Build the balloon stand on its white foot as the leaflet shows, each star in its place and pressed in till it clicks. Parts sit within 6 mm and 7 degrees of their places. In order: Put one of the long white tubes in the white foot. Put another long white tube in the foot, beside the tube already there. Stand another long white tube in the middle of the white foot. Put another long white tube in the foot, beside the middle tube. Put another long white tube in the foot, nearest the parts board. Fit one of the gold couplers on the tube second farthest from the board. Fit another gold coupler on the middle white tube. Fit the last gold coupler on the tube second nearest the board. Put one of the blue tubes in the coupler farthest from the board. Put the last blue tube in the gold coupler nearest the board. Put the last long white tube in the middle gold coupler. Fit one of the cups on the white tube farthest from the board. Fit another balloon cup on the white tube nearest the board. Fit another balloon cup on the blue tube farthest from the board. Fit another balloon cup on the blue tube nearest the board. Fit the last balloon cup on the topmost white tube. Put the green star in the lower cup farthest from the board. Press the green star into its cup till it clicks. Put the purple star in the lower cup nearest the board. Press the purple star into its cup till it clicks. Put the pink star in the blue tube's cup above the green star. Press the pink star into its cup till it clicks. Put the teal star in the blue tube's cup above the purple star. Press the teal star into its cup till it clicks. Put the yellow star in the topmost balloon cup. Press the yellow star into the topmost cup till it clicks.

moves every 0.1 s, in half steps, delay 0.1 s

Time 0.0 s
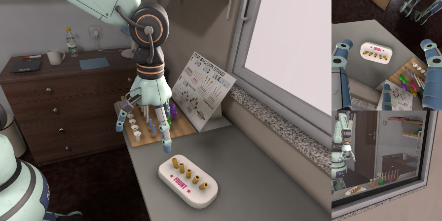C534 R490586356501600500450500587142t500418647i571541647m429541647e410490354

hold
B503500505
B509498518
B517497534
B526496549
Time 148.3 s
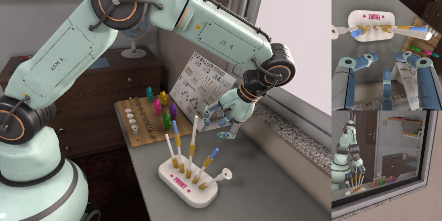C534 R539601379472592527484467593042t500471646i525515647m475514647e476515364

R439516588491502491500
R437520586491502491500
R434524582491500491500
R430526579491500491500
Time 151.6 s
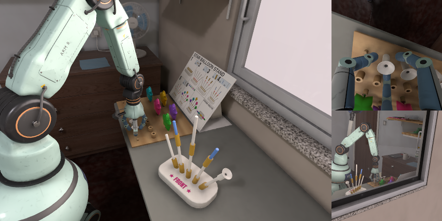C534 R467656439500600501482499598041t500471646i525514647m475514647e448513412

Rt500505500i496497500m504497500
Rt500505500i496497500m505498500
Rt500504500i496497500m505498500
Rt500504500i495498500m505498500
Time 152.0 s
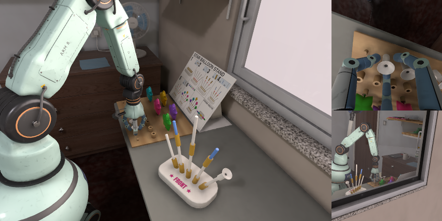C534 R467656439500600501482499598029t500478646i520511647m481511647e448513411

Rt500504500i495498500m504497500
Rt500504500i495498500m504497500
Rt500504500i495497500m505497500
Rt500505500i495497500m505497500
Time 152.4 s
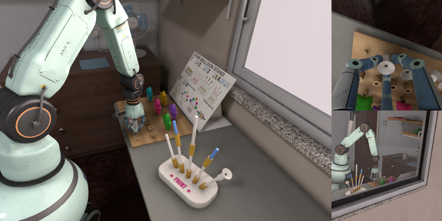C534 R467656439500600501482499598019t500483646i515509647m485509647e448513411

Rt500499500i495497500m505497500
Rt500501499i498498499m502499499
Rt500505497i494496496m506497496
Rt500510496i490494494m509495494
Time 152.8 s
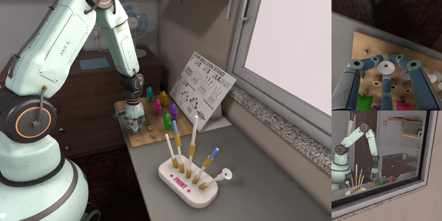C534 R467656439500600501482499598014t500483647i513507648m488506648e448513411

Rt500510495i488494493m511494493
Rt500509496m510494494
hold
Rt500507497i491494495m508495496
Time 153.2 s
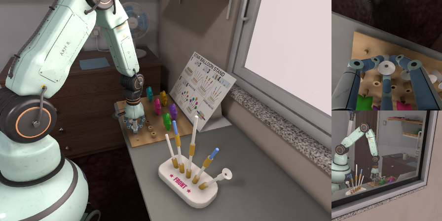C534 R467656439500600501482499598012t500485646i512507647m489506646e448513411

Rt500506498i493495496m507496497
R500496500
R500482500
R500468498m507495496
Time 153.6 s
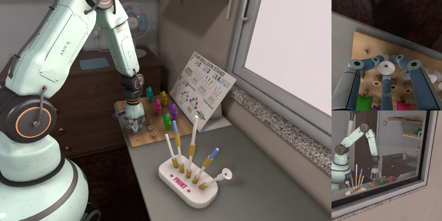C534 R467656439500600501482499598012t500485647i512507647m489506647e448513411

R505460493498500498500
R512460486494500497500
R525466469493498495500
R537468455489498490500
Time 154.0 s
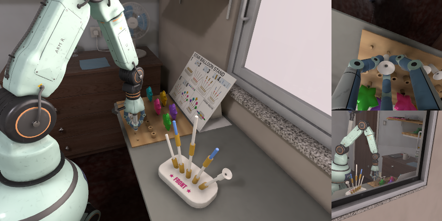C534 R468648438502600500482501598012t500484647i512507647m489506647e445507406

R544462444486500488500
R549450436482500485500t500508496i491493495m509495495
R549440438478498483500t500509496i490493494m510494494
R547434442478498481500i490492494
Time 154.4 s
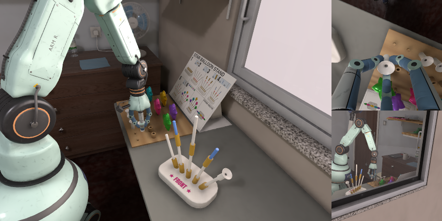C534 R477639426510599490482511598012t500485647i512507647m489506647e443502399

R546428444477498481500t500509496
R542426445477500481500
R542428449480500483500i489493494
R539438455484498486500
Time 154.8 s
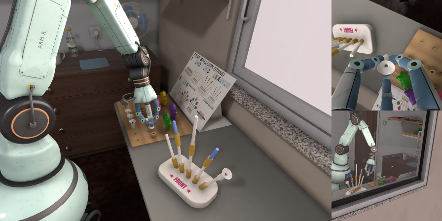C534 R487624413523594475483529594012t500485647i512507647m489506646e437496390

R534456460487498490500
R529474466489500492500
R522498473
R517514482496500497500
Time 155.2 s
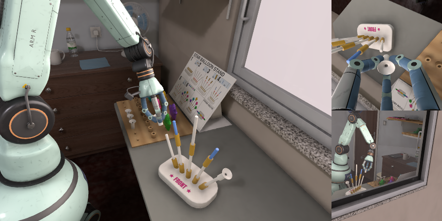C534 R495614404530589467485538591012t500485647i512507647m489506646e434493385

R509514491
hold
hold
hold
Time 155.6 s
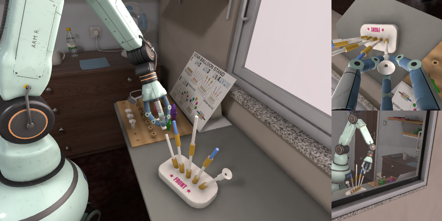C534 R498616401531589466485540590012t500485647i512507647m489506646e436494386

R505508497498502502500m508493495
R507514495497504504500
R509518495497504504500
R509516495497502504500
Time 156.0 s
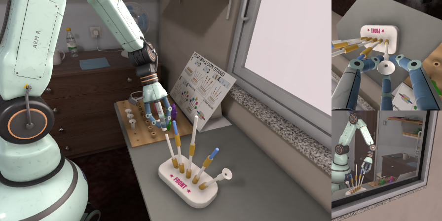C534 R498617401530589464486541590012t500485647i512507647m489506646e437495387

R505512495t500508496i491494495m507495496
R503508496t500507497i493495496m505496497
R503508496
R503508496
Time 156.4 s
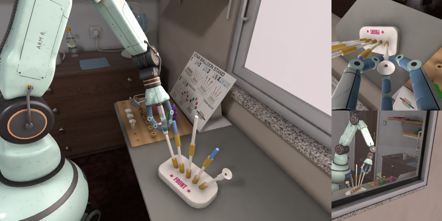C534 R499620400528589463486542590012t500485647i512507647m489506646e440496389

R503510496m506495497
R503508496
R502504498
hold
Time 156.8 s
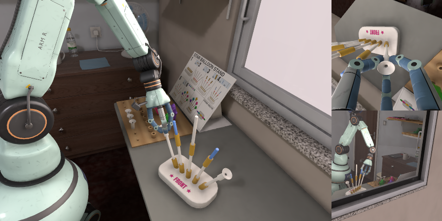C534 R500622399528589463486542590012t500485647i512507647m488506647e441497389

Rt500508496i493494495m507495496
Rm508495496
R500502500i492493495
R502506498
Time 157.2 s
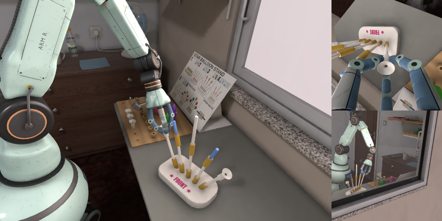C534 R500622399528589463486542590012t500485646i512507646m489506647e442497389

R505512495
R505516495
R505514495t500506497i494495497m506496497
R503508496t500502499i498498499m502499499
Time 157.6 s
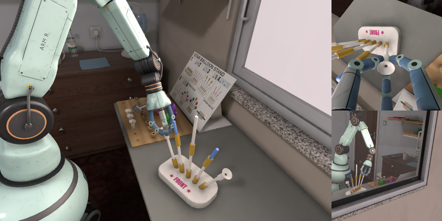C534 R501625398528589463486542590012t500485646i512507646m489506646e443498390

Rt500499500i501501500m499501500
Rt500497500i503502500m497502500
Rt500495500i504502500m495502500
Rt500486500i512507500m486508500
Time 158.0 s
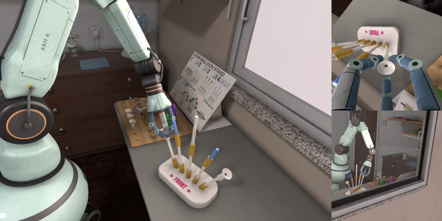C534 R501625398528589463486542590016t500483647i514508647m487507647e444499391

Rt500489500m488507500
Rt500494500i507505500m492505500
Ri503502500
hold
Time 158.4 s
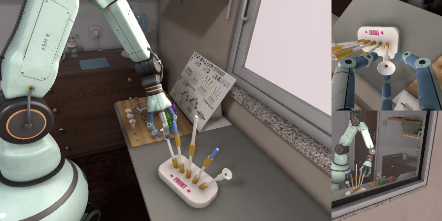C534 R501626398528589463486542590041t500471647i524514647m476514647e444499391

hold
hold
R495482507
R488464516
R483456522
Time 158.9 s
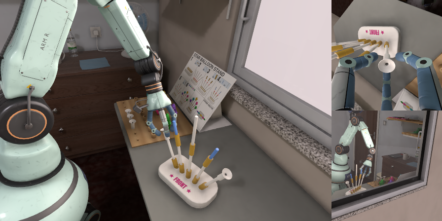C534 R501623399528589463486542590042t500471647i525515647m475514647e443498390

R480462525502500502500
R475480537505500505500
R467500548507500505500
R455518560511502508500
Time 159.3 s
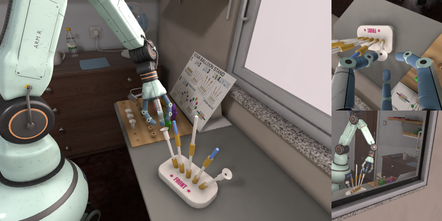C534 R495617406527590466485539591042t500471647i525515647m475514647e437495388

R447532573516502512500
R445538577518500515500
R442542579522500515500
R442542579524502516500
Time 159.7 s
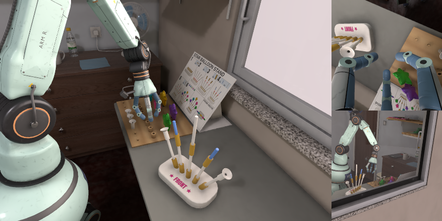C534 R483624422519595476483527595042t500471647i525515647m475514647e437497392

R442538579522502517500
R442540581522500517500
R444540579522500515500
R450544570518500513500
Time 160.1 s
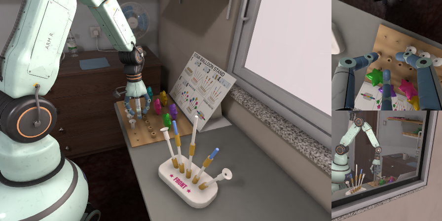C534 R471632439507599491482511598042t500471647i525515647m475514647e438500399

R458548557515500510500
R475546537511500508500
R487540518507502505500
R495524507
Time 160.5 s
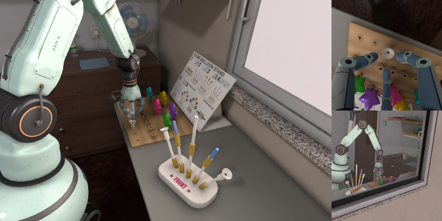C534 R463642450501600499482501598042t500471647i525515647m475514647e439506408

R500508502
R500502500502500500500
hold
hold
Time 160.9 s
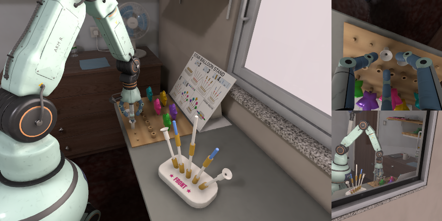C534 R462644451500600501482499598042t500471647i525515647m475514647e441508409

R500514500
R500528500
R500540500
R500544500
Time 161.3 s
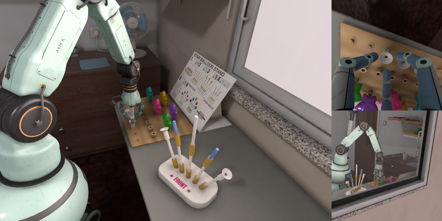C534 R462648451500600501482499598042t500471647i525515647m475514647e442509411

R500542500
R500532500
R500516500502498500500
hold
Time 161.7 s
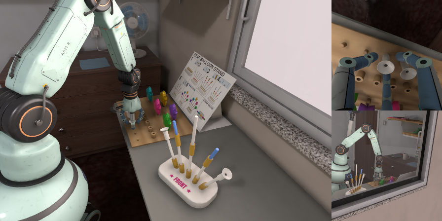C534 R462656451500600501482499598042t500471647i525515647m475514647e445515416

R500500500500500500500
Rt500505500i496497500m504498500
hold
Rt500505500i496498500m504498500
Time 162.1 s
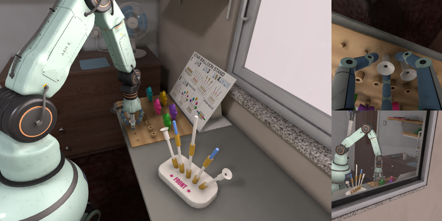C534 R462656451500600501482499598038t500474647i524513647m476513647e445515417

Rt500505500i495498500m504498500
Rt500505500i496498500m504498500
Rt500505500i496497500m504497500
Rt500505500i496497500m504497500
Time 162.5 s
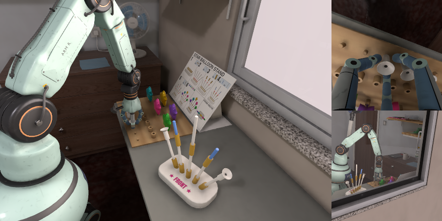C534 R462656451500600501482499598026t500480647i519511647m481511647e445515416

Rt500505500i496497500m504497500
Rt500505500i495498500m505498500
Rt500500499i495498500m505498500
Rt500499500i495498500m505498500
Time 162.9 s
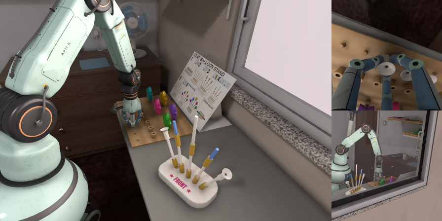C534 R462656451500600501482499598016t500485647i514508647m486508647e445515416

Ri499500500m505497500
Rt500504499i496498498m503498498
Rt500508496i493495495m507496495
Rt500509496i492495495
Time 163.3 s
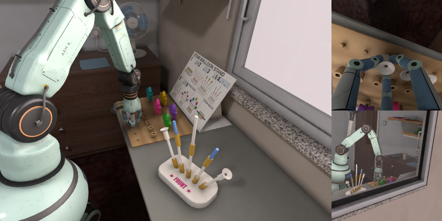C534 R462656451500600501482499598014t500484647i513507647m488507647e445515416

Rt500507497
Ri493495496
hold
hold
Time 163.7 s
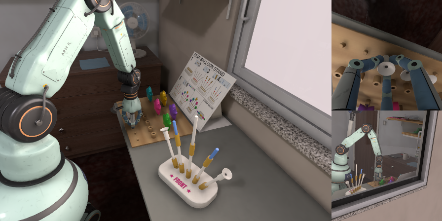C534 R462656451500600501482499598012t500485646i512507646m489507646e445515416

R500482500
R502462500
R512456498
R527454496502500502500
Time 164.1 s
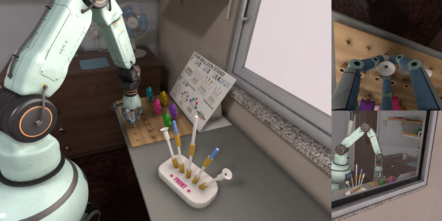C534 R463651451500600501482499598012t500485646i512507646m489507646e444513414

R548450491
R565448481502500502500
R576446474504500503500i493494496m505495497
R581446469504500503500
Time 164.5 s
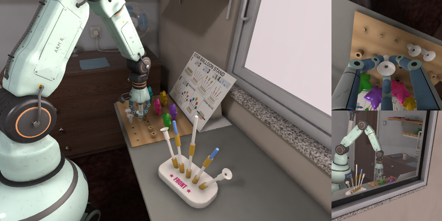C534 R474640448499600503482497598012t500485646i512507646m489507646e444507406

R582448463503498505500
R581448459503498505500t500508497m506495497
R579450453503500505500i492494495m507495496
R578450448506500503500t500509496i491493495m508494496
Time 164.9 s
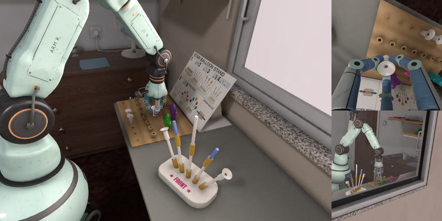C534 R492628439495600506481493598012t500485647i512507646m489506646e448504397

R573452444506500503500t500510495i490492494m508494495
R571452439503500505500
R570454435503498505500t500509496
R566456433505498505500
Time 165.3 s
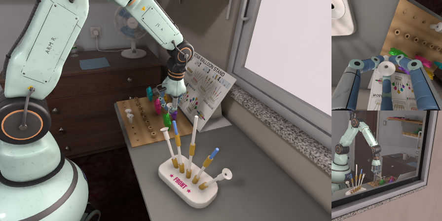C534 R508617427492599510481488598011t500485646i512507646m489506646e452502389

R562456430505500505500
R561456424505500505500
R556458421503500505500
R554458419503498505500
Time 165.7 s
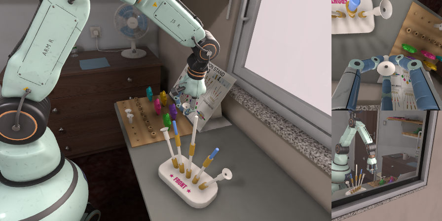C534 R521608411488598515481483597011t500485647i512506646m489506646e456502382

R550460416505498505500
R545462413505500505500
R539466411503500505500
R535468408503500505500
